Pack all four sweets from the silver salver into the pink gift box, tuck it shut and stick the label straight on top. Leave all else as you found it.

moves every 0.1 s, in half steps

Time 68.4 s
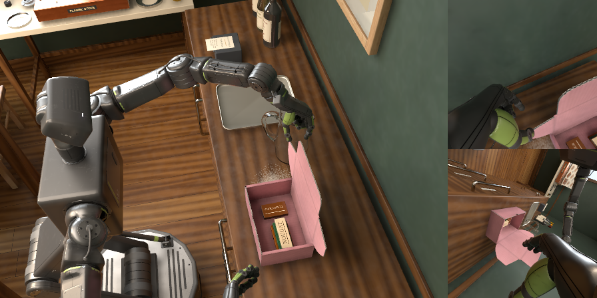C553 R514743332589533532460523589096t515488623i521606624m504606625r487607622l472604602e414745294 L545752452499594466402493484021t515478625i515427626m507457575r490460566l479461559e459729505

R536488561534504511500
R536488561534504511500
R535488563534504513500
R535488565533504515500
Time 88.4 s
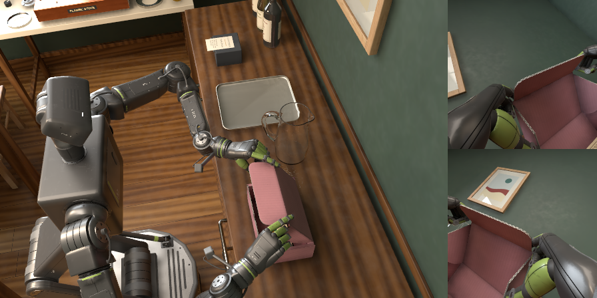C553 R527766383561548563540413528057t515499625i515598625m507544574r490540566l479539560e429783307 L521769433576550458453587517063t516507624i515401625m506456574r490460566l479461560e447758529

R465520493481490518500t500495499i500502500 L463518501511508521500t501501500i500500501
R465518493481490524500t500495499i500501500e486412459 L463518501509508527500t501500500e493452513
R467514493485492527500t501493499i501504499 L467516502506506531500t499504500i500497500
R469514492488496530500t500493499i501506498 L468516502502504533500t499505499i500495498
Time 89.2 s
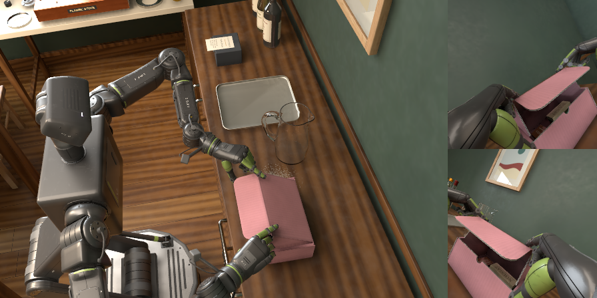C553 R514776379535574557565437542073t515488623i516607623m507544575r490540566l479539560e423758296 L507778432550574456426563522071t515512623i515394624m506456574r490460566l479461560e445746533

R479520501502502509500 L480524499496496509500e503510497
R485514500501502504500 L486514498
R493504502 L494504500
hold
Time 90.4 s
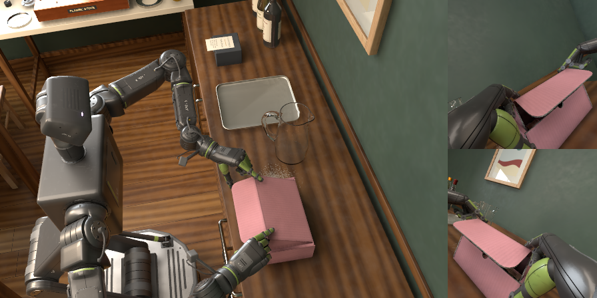C553 R512779379533575558567438541072t515488623i515605624m507544575r490540566l479539560e421756296 L505781432549575456424561521072t515512623i515393623m506456574r490460566l479461560e445748533

Li500501500
R501492502 L501492502
R512476503501500496500 L509476504499500498500i500502501
R526458503502500494500i500499500 L520460509499500496500
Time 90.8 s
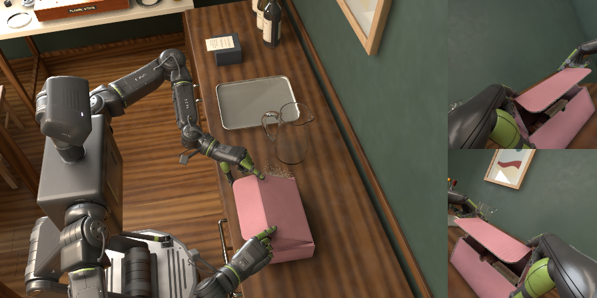C553 R514776379535574558566437541073t515488623i515607623m507544575r490540566l479539560e422756296 L506778432549575455424562520072t515512623i515393623m506456574r490460566l479461560e445747533

R537448499 L531450516499498496500i500502501
R544450489499502502500 L534448528498498499500e490458506
R541458469502504509500 L528456543497496505500
R538472458502506517500i500500501 L519460546495494511500
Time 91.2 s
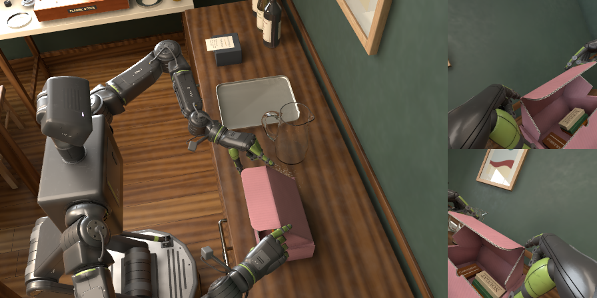C553 R523767375533575558569439539072t515488623i515606623m507544575r490540566l479539560e428760298 L514769439549575455423561517071t515512623i515395624m506456574r490460566l479461560e443739535

R539496471499504527500 L502464525495488517500
R542518488496502532500 L490462491496484522500
R544534505495500536500 L484460450499480527500
R545540516494498538500 L483454423501478527500e544418412
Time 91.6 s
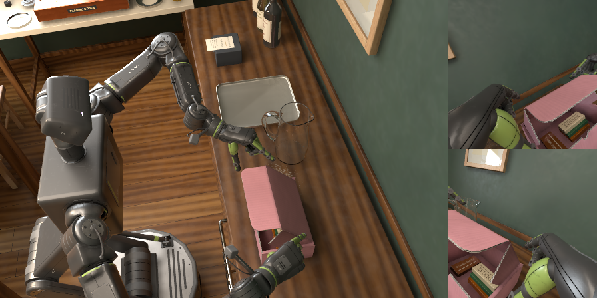C553 R532772373513581557583459539071t515488623i515604624m507544575r490540566l479539560e439765304 L512761434541582459412547506071t515512623i515395624m506456574r490460566l479461560e444728530

R544540520495498536500 L487452410504478526500e545418392
R542540521495498536500 L496450406504478526500e539430382
R541540523494498538500 L512454406502480523500e534448379
R540538523493498535500 L529460414501482521500e529468383
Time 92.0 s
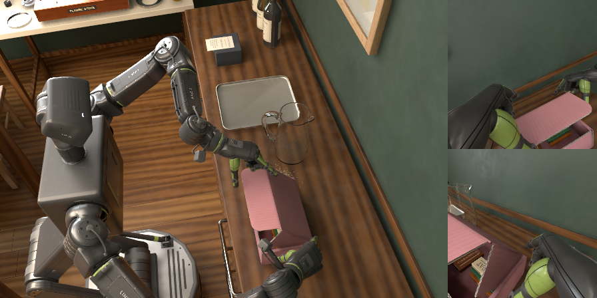C553 R541781376488583554590485542071t515488623i515604624m507544575r490540566l479539560e454767317 L513752414531589467405530492071t515512623i515395624m506456574r490460566l479461560e452713506

R536532522494498530500 L548466426500486516500e525486391
R527526515496500524500 L557476441501490511500e521502406
R512512509 L550484457500494506500
R501500504498500501500 L533488476499496504500
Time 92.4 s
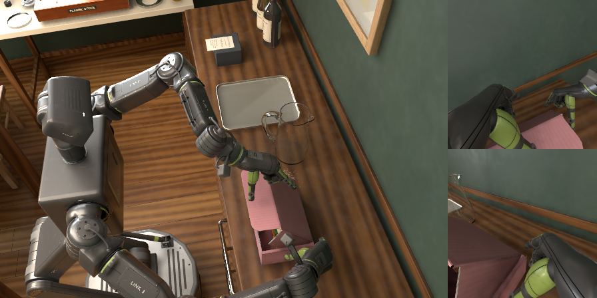C553 R546786379476582553590499543071t515488623i515604624m507544575r490540566l479539560e464765327 L523748402525592470403522486071t515512623i515395624m506456574r490460566l479461560e456712486

L513494491e509516480
hold
R498498501500500500500 L499498504
hold
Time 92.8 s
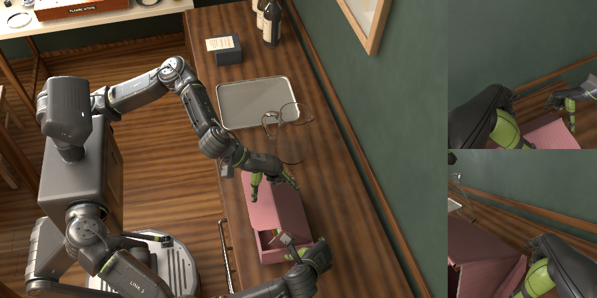C553 R545786379476582552590499543071t515488623i515604624m507544575r490540566l479539560e464764327 L524747401525592470403522485071t515512623i515395624m506456574r490460566l479461560e457714483

hold
R498496501
hold
R495494503
hold
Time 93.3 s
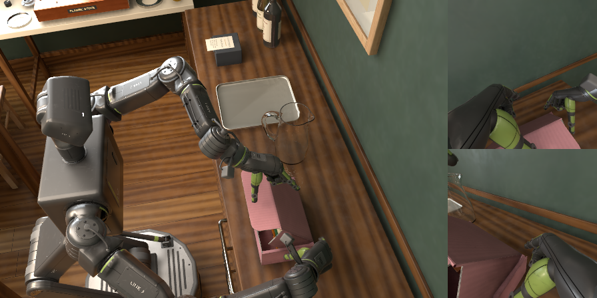C553 R545785379476582552590499543071t515488623i515604624m507544575r490540566l479539560e464764327 L525747401525592470403522485071t515512623i515395624m506456574r490460566l479461560e457714483

R498496501
hold
hold
R489506503 L491518502
R482514506 L484538500
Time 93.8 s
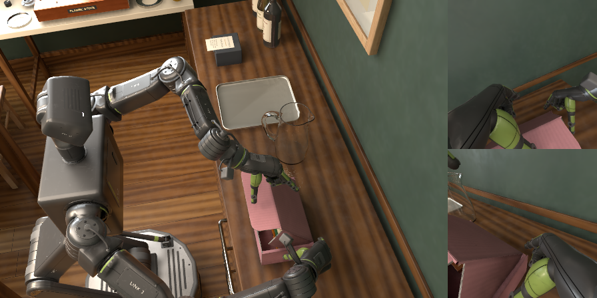C553 R544787379476582552590499543071t515488623i515604624m507544575r490540566l479539560e463765327 L524750401525592470403522485071t515512623i515395624m506456574r490460566l479461560e457714484

R480516505500502500500 L485546500
R485508502 L491542502
R487502501 L495542503501500498500
R489500501 L498542501499500496500e506516500
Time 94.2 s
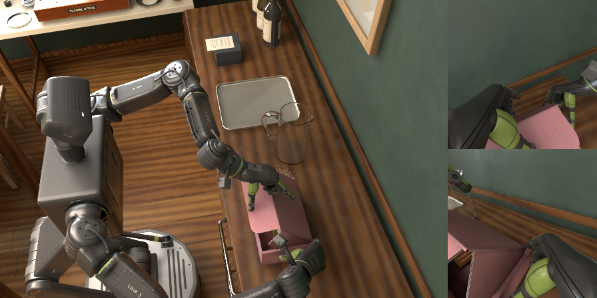C553 R542789379477582552591499542071t515488623i515604624m507544575r490540566l479539560e461767324 L522760401526592470404523485072t516513623i515395624m506456574r490460566l479461560e459718485

R494500500 L499544502500500494500
L503540503502500492500
L507538504503500490500
L510534503501500488500t499497501
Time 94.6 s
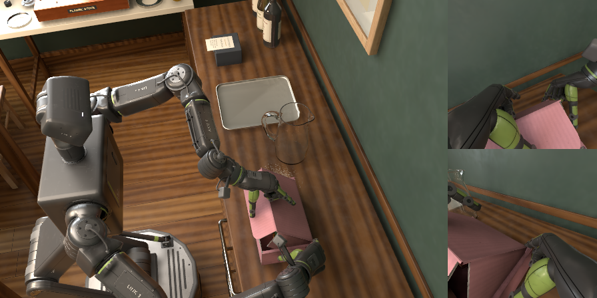C553 R541789379477582552591499542072t515488623i515605624m507544575r490540566l479539560e460767323 L523767401530591471405527486074t516515622i515395624m506456574r490460566l479461560e461722485

L512526503502500486500
Ri501501500 L513518505503500488500t499495502
L513512505503500488500t499492503
L513508505501500490500t498491503
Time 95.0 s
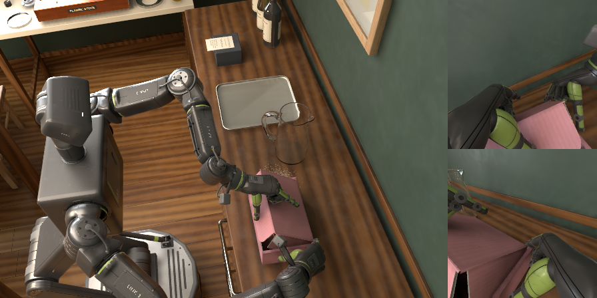C553 R541789379477582552591499542073t515488623i516608623m507544575r490540566l479539560e460767324 L527772401539588472408536487076t515516622i515395624m506456574r490460566l479461560e462725484

L507504504500500494500t498491503
Ri500498501 Lt499491503
Lt499491503r501499501
hold
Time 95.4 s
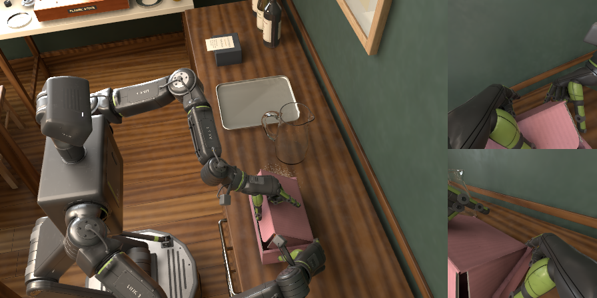C553 R541789379477582552591499542073t515488623i515607623m507544575r490540566l479539560e460767324 L528773401540587472408538487073t515514622i515395624m506456574r490460566l479461560e462726485

Ri500497501 Lt499491503
hold
Ri500497501
Ri500497501 Lr500501500
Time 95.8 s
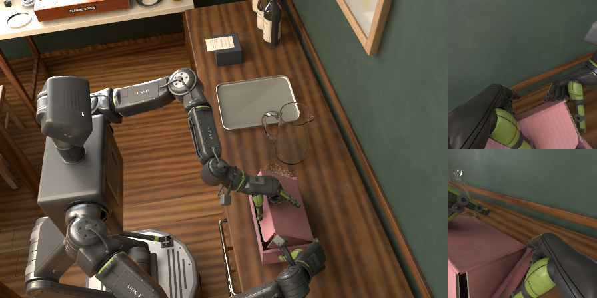C553 R542789379477582553591499542072t515488623i515606623m507544575r490540566l479539560e460767324 L528773401540587472408538487072t515512623i515395624m506456574r491459566l479461560e462726485

hold
L499498502501500498500r499501500
L501500502501500496500t500493502
L503506503501502496500e501504496
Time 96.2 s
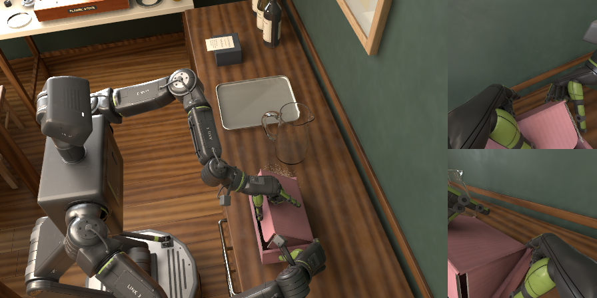C553 R542789379477582553591499542072t515488623i515606624m507544575r490540566l479539560e460767324 L528773401541587472409539487071t515511623i515395624m506456574r490460566l479461560e462726484

L503514505e501504498
L499518504499500498500
L496522501
L492526500t499495501e508532502
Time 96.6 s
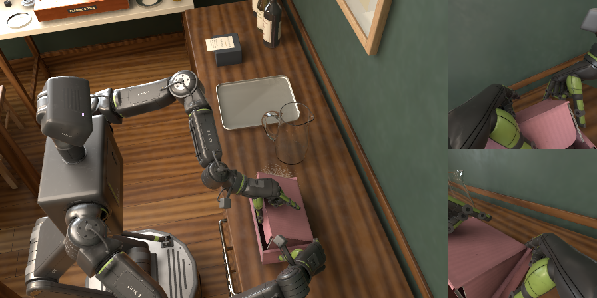C553 R542789379477582553591499542072t515488623i515606624m507544575r490540566l479539560e460767324 L528777401541587472409539488070t515510624i515395624m506456574r490460566l479461560e462728484

L489528501e508536502
L489524501500500500500t499496501e506530500
Ri500498501 L485512500499500504500t500496501e504518501
L482500499498500508500t500497501r500500501
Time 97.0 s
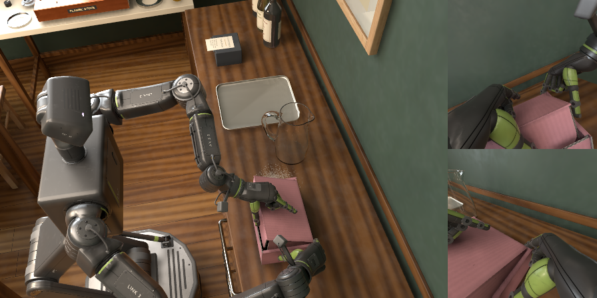C553 R542789379477582552591499542071t515488623i515605624m507544575r490540566l479539560e460767324 L525781401539587472408537488070t515511623i515395624m506456574r490460566l479461560e463733485

L480498499498500508500r500501501
L482498499498500506500
L484512500t500502500
Ri500501500 L486526498499500498500t500504499
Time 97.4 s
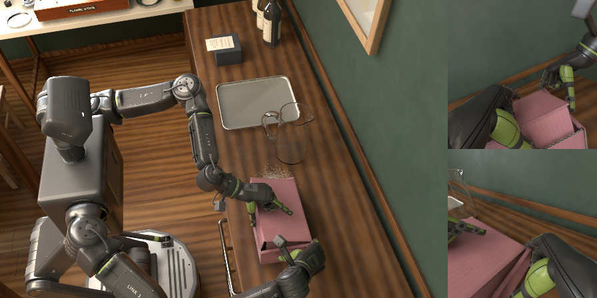C553 R541789379477582552591499542071t515488623i515604624m507544575r490540566l479539560e460767323 L522783401536589471407534488069t515510624i515395624m506456574r490460567l479461560e463733486

L490532499500500494500
Ri500501499 L492532500501500490500r500500499
L494530500501498488500
Ri500502499 L496526501502500486500
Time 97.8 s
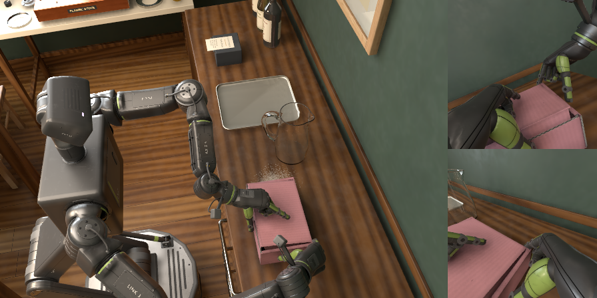C553 R542789379477582552591499542071t515488623i515603624m507544575r490540566l479539560e460767323 L521790400542586472409541488071t515512623i515395624m506456574r490460566l479461560e464738485

Ri500503499 L496522501501500488500e503532497
L496518501500500492500e503536497
Ri500504499 L496516501500500494500e502530501
Ri500502499 L498512501e501518496
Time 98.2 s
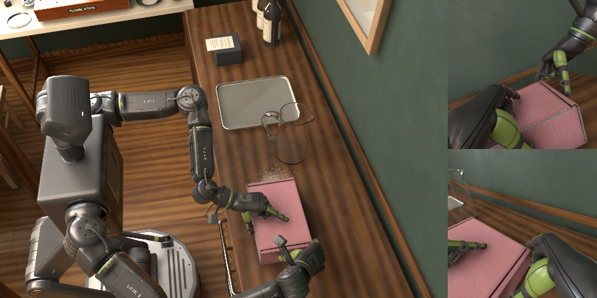C553 R541789379477582552591499542072t515488623i515606623m507544575r490540566l479539560e460767323 L521793400547584472412546489071t515512623i515395624m506456574r490460566l479461560e465744485

Ri501500500
Ri500499500
L498500501
Lr500500501
hold
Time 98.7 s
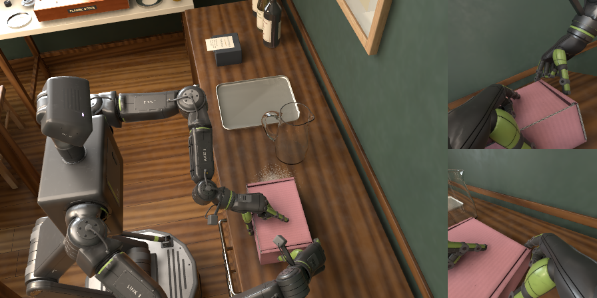C553 R541789379477582552591499542072t515488623i515605623m507544575r490540566l479539560e460767323 L521794400547584472412546489072t515512623i515395624m506456574r490460566l479461560e465745485

Li500499500
hold
hold
hold
Lr501500501
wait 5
Lr499500502
hold
hold
hold
hold
Li499498499
hold
hold
L499500502500500500500r500501501
Li500498499
hold
hold
hold
Li500497499r499500501
hold
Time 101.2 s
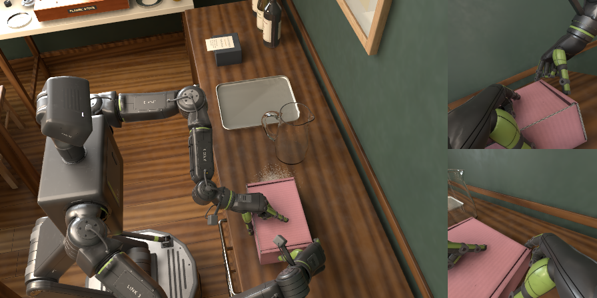C553 R541789379477582552591499542072t515488623i515605623m507544575r490540566l479539560e460767324 L521794400547584473412546489071t515512623i515395624m506456574r490460566l479461560e465745485

Li500497499
Li500499500r500499501
Li500501500
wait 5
Lr501500501
hold
hold
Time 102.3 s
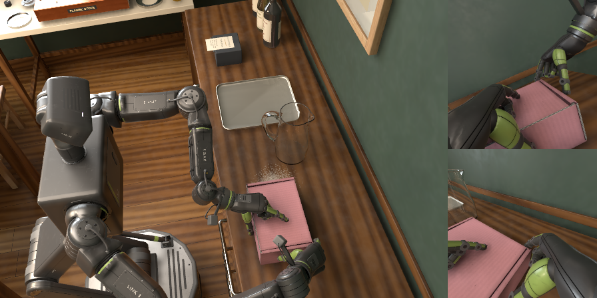C553 R541789379477582552591499542072t515488623i515605623m507544575r490540566l479539560e460767324 L521794400547584473412546489072t515512623i515394623m506456574r490460566l479461560e465745485

Lr500500501
hold
hold
hold
hold
Lr499500501
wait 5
Lr500501501
hold
hold
hold
hold
Lr500500501
hold
hold
hold
R503484495 L495478503
R512468487 L493452504
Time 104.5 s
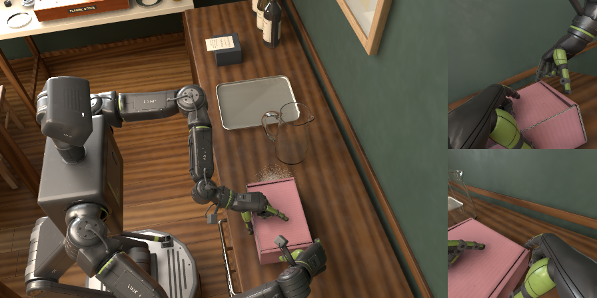C553 R542787378477582552591499542072t515488623i515605623m507544575r490540566l479539560e461767324 L520791400547584473412546489072t515512623i515394623m506456574r490460567l479461560e465744485

R516452477500502500500 L488426505e496456507
R513442473500504500500t501505501i500490502 L486412507t500495501i500510502r500499500e493446511
R495442472502514499500t501511501i500481502 L483404510497498505500t500489501i500519502e491448518
R476448473505524497500t500513501 L479404515493498513500t500487501e488448522
